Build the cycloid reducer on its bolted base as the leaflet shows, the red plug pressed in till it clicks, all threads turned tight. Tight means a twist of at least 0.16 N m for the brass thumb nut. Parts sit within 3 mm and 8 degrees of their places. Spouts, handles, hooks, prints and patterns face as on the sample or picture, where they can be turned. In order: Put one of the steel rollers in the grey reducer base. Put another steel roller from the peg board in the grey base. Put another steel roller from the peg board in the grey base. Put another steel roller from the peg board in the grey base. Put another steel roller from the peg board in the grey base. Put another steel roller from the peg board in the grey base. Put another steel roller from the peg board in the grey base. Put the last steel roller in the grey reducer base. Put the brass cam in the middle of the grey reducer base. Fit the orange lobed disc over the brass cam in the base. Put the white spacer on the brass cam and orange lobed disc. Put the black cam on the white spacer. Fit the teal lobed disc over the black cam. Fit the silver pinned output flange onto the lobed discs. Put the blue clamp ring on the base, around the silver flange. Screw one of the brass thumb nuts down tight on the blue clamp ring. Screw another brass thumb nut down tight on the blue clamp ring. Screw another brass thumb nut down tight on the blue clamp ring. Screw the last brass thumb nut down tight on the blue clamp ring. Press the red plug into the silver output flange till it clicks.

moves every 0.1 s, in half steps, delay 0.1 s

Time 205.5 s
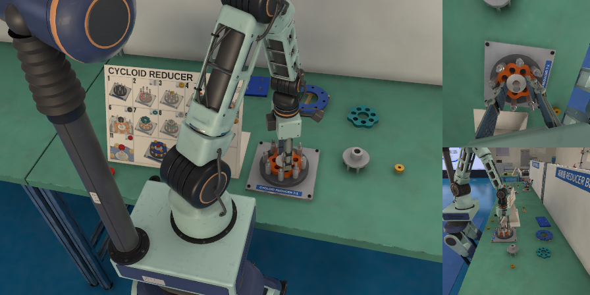C547 R525740460500600500513500401048e506592424

R500500500500500500500
hold
hold
R500500500500500500511
hold
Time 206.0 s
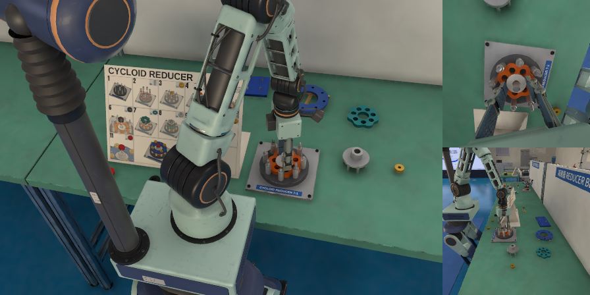C547 R525740460500600500513500401048e506592424

hold
hold
R500490500
R498466501498500501500
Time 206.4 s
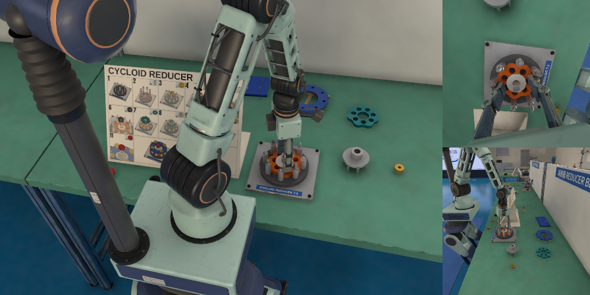C547 R525740460500600500513500401059e506592424

R498440501
R497418500500498500500
R484418493500492500500
R452438482498478501500
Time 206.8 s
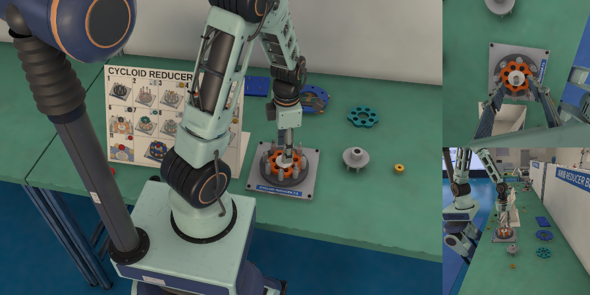C547 R524728460500600500513500401059e500586416

R419462473497462503496
R395474472497452503500
R383482480497448503494
R377496497497446503500
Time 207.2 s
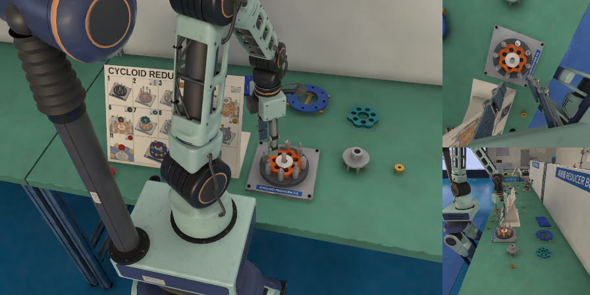C547 R509718455500600499537499407055e486580405

R376510516497448503500
R380522523497452503500
R380532523498454504496
R377538517501456504500
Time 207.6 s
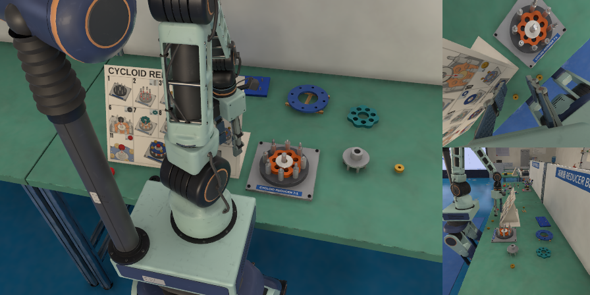C547 R483719456501600496569497428053e479580405

R381540509503456503500
R379544501503456503500
R381546497503458503500e480524576
R381548494504458502500e465530578
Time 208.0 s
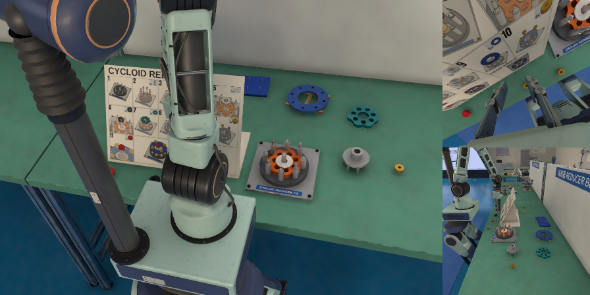C547 R458727458501600497589498454049e478583418

R386550493504460502500e450532572
R403546492503466503500e442532558
R426542491501472504500
R458538496503484503500
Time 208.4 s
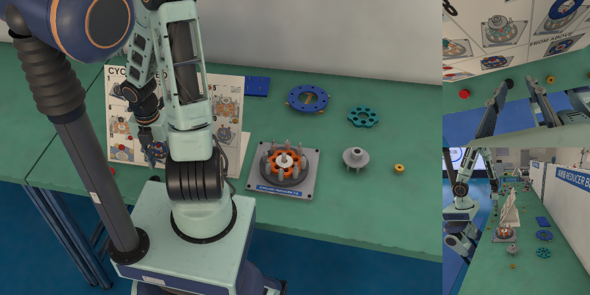C547 R435738456502600499598498482049e467590434

R487530500
R497514500
R500504500
hold
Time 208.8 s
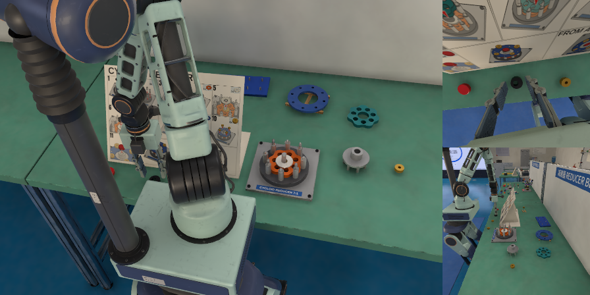C547 R429744456501600500599499489049e461594439

hold
hold
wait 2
R501510494
R498522488
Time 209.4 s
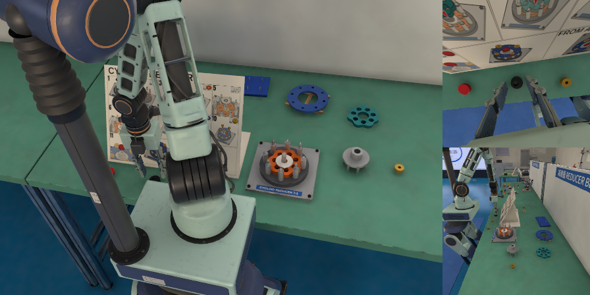C547 R429744456500600500599500489049e461593439

R498528491
R499524496500500500492
R500516500
R500508500500498500460
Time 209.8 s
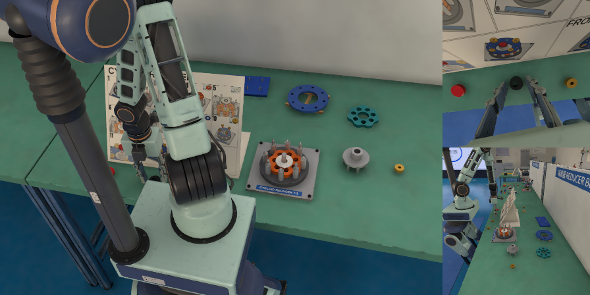C547 R429749454500600500599500489047e456596441

R500502500500500500460
R500500500500500500467
hold
R500496500
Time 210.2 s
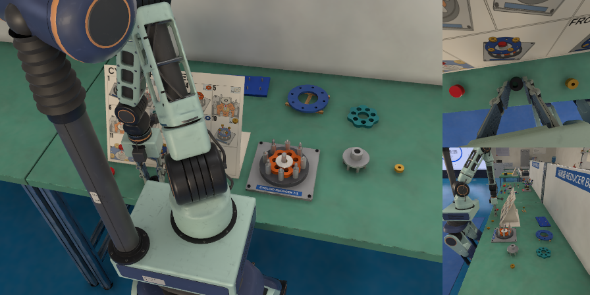C547 R429750454500600500599500489033e455597441

R500472500
R503448500500504500500
R523434502500518500500
R543434506497538500500
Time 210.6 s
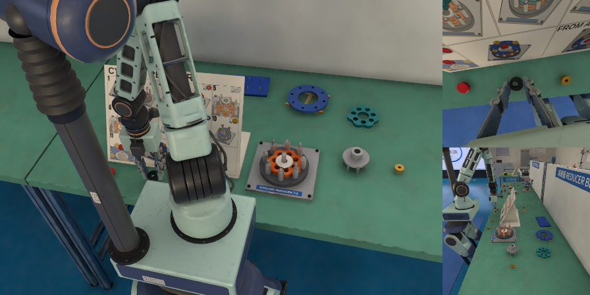C547 R429742454500600501599500486032e459593438

R564446509497556500500
R579458511499570498500
R586462510499576498500
R586462510497578497500
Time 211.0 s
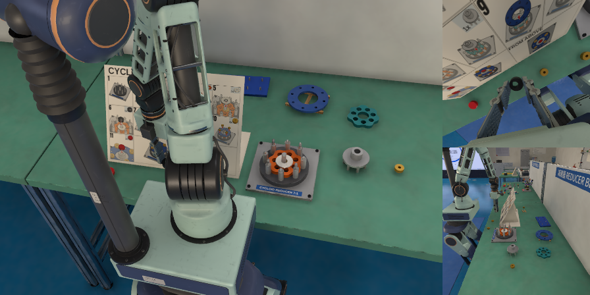C547 R444731456500600499584499445032e471585425

R586464510497578497500
R586466507497576497500
R587466502499576498500
R584470499499574498500
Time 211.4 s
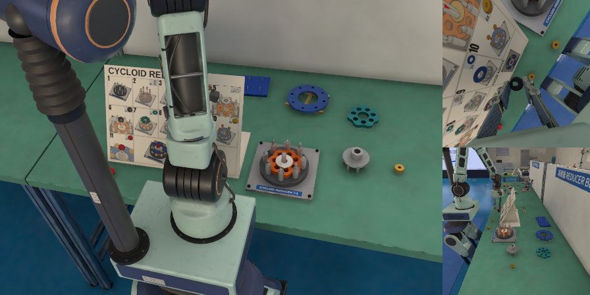C547 R462723458500600497540497408032e475581413

R584474496499574498500
R585478493499576498500
R584482489500576497500
R582488487500574497500
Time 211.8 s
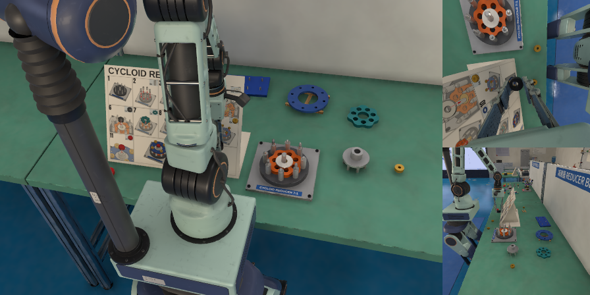C547 R480718457498600497484497401032e476580405

R585496490500576497500
R586504497500576497500
R586512504500574497500
R587516509502576496500
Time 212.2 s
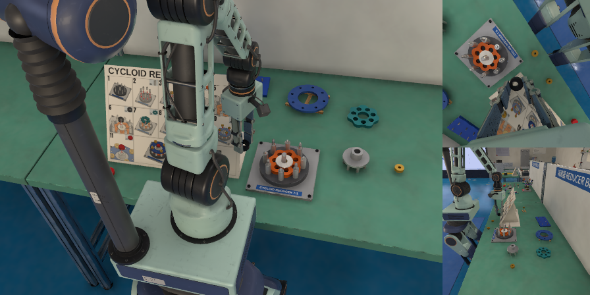C547 R499718456497600499433497426032e479580404

R587518512502576496500
R581518514499572496500e542514536
R575522513499568496500e542516538
R563526511500556497500
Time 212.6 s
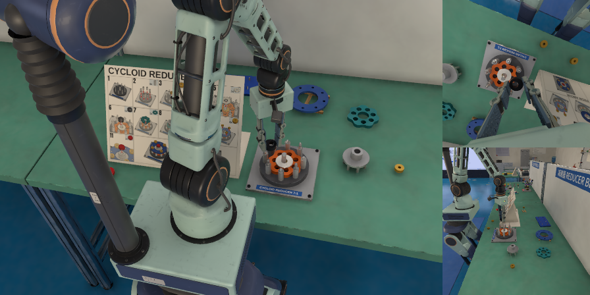C547 R517722459499600499404499473032e487582412

R535528508503532497500
R514530504500512497500
R501520502
hold
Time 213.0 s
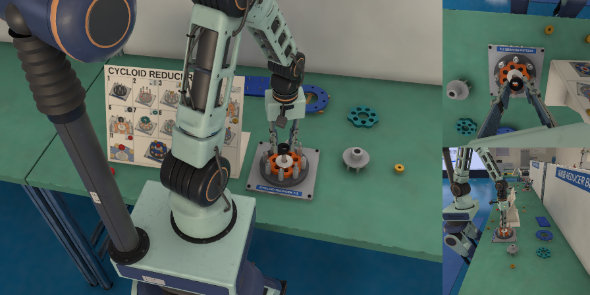C547 R524728460500600500400500494032e494585419

hold
hold
hold
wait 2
R502502499500504500500
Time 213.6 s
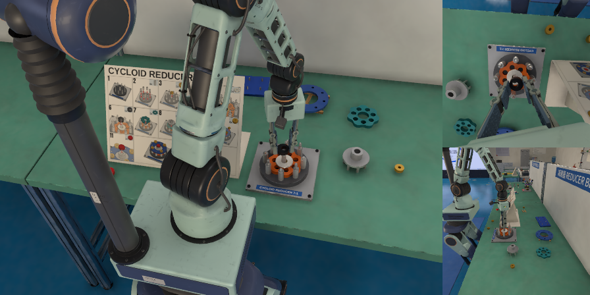C547 R523728460500600500400500493032e494586420

R502506499500508500500
R502510499498510501500
R502512499498508501500
R500512500
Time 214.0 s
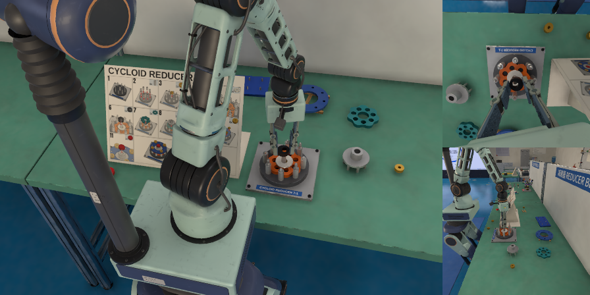C547 R524730460500600499400500499032e495586421

R500510500
R500508500
R500504500
hold
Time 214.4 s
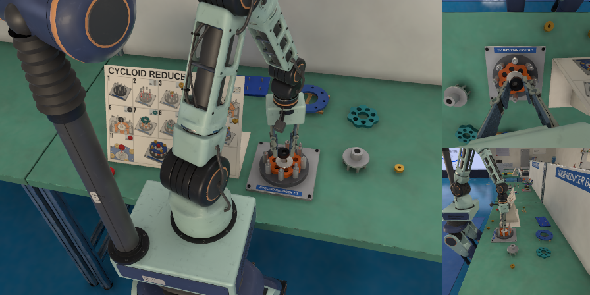C547 R524732460499600499400499500032e496588423

hold
R500518500
R500534500
R501534502
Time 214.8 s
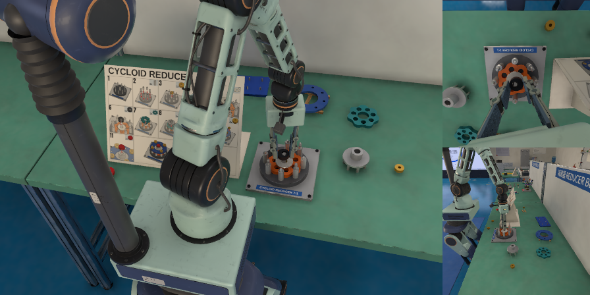C547 R524735460500600499400500500032e497588424

R501520502
R501510502
hold
hold
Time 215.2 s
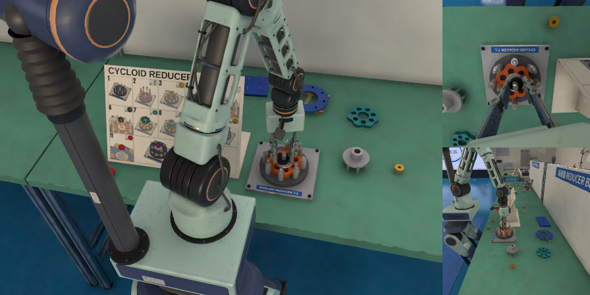C547 R524738460500600499400500500032e499591428

R500500500
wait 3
R500500500500500500511
hold
hold
R500500500
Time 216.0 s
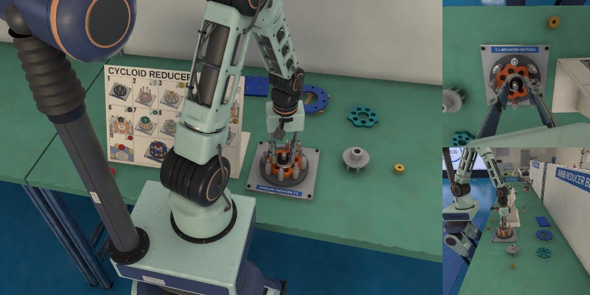C547 R524738460500600499400500500044e499591428

R500490500
R500466500
R504442502500498500503
R512426508500492500500
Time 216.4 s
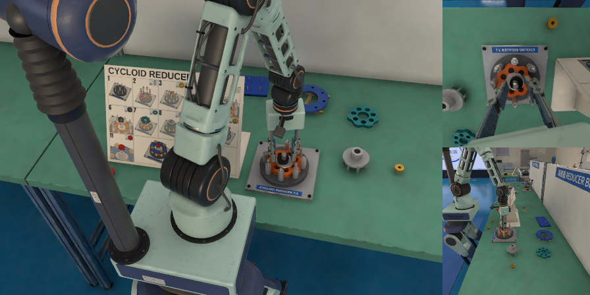C547 R524735460500600499400500500044e497589426

R529434523500482500515
R558464543500464500500
R583494561500448500521
R598508570500440500500
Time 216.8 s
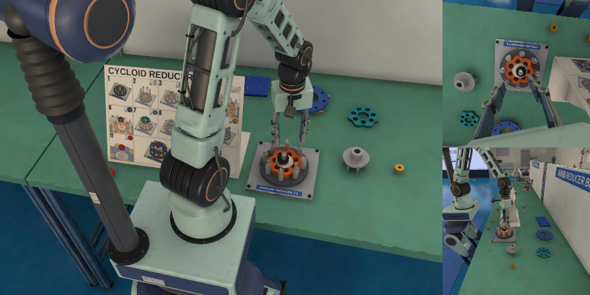C547 R530722465500600500401500485060e495586420

R601512573500438500520
R601516573500438500500e581556539
R601522573502438499515
R599528571503438500500
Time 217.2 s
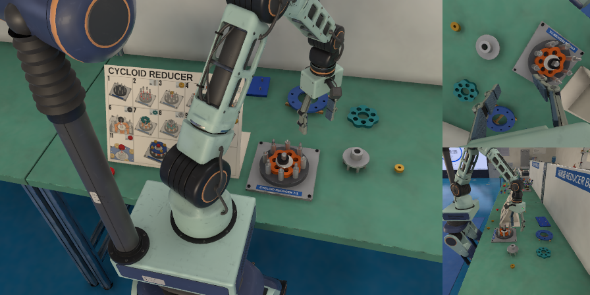C547 R551725480499600498418499443085e511597430

R598532572503438500510
R597534571503440497500
R597536571503440497508
R594538571502440499500
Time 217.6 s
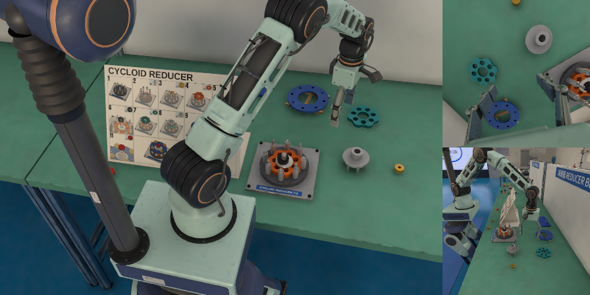C547 R573731496499600499452499412101e527614438

R587538566502444499506
R571540553503456497500
R549538535503470497500
R524538519
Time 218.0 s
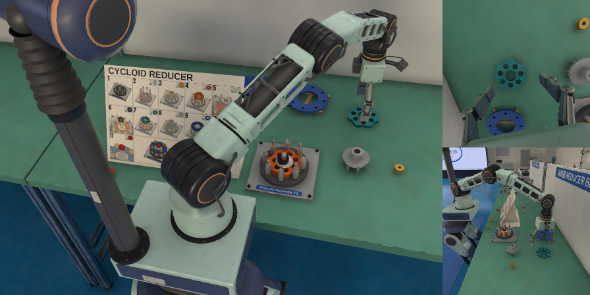C547 R591739509499600499490499401112e538640446

R508532509502496499500
hold
hold
R500500500
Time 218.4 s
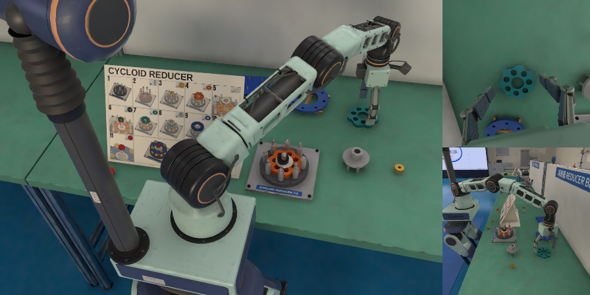C547 R594745512499600500497500400112e539650448

hold
hold
hold
hold
R499514498
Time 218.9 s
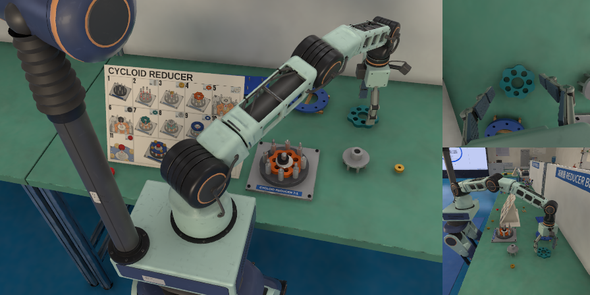C547 R594745512499600500497500400112e539650448

R497526497
R497532497
R499526498502498499493
R500516500
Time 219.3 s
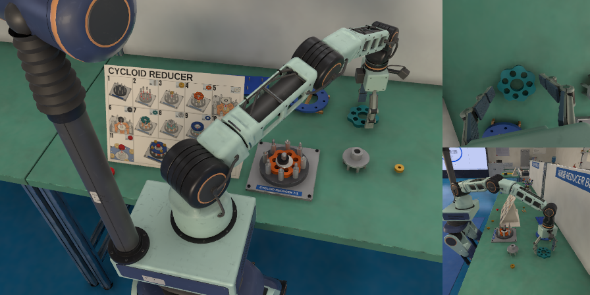C547 R594750511499600500497500400112e540651448

R501506502500500500460
R500502500500500500460
R500502500500500500460
R500502500500500500490
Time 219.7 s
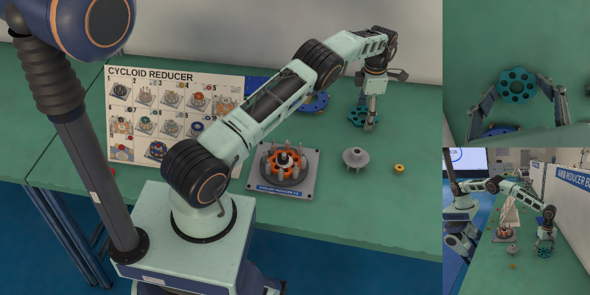C547 R594752511500600500497500400097e540652448

R500502500500500500490
R500502500500500500490
R500498500
R500476500
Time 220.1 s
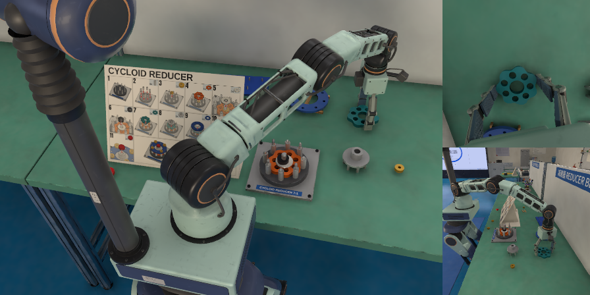C547 R594752511500600500497500400097e540652449

R496448498
R480430485
R456432469500498500500e487394465
R430444449500496500500e478376451
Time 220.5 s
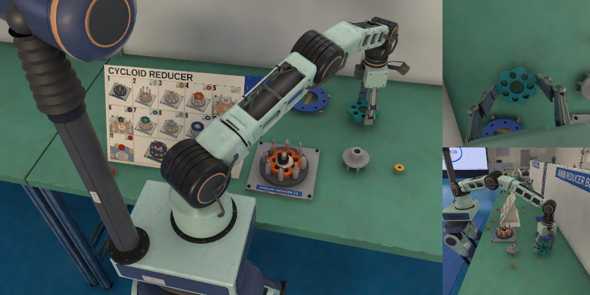C547 R592743510500600500497500400097e539643447

R411458436498494501500
R402466428498492501500
R398468426497492503500
R399470427498494504500
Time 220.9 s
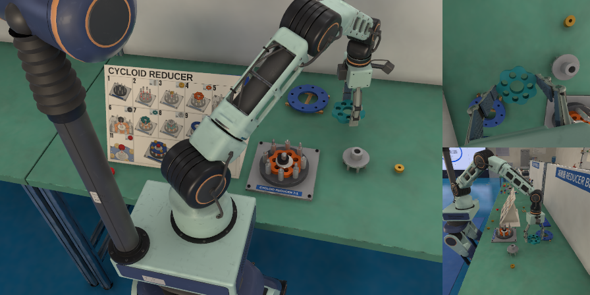C547 R575733497501600501502501400097e531616435

R399470427498494504500
R398474426497494503500
R398482429497494503500
R398490429497494503500
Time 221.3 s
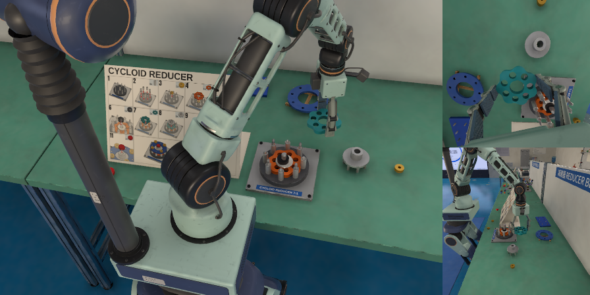C547 R553727481501600501506501400097e518598425

R398492426498492501500
R406496432e450464458
R419502442498496504500
R446512462498496504500
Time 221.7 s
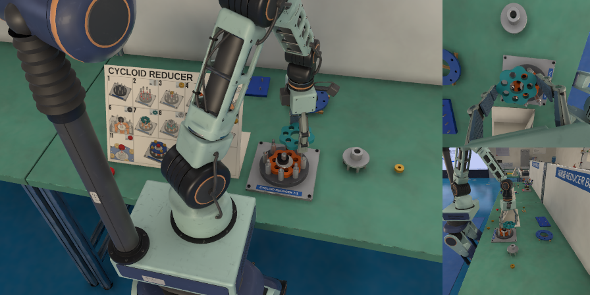C547 R532725466501600501511501401097e505588415

R472520482
R489516493
hold
hold
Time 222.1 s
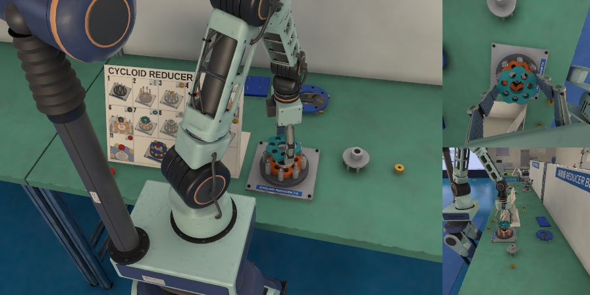C547 R524728460500600500513500401097e502586414

hold
hold
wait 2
R501516502502500496500
R503530503502498493500
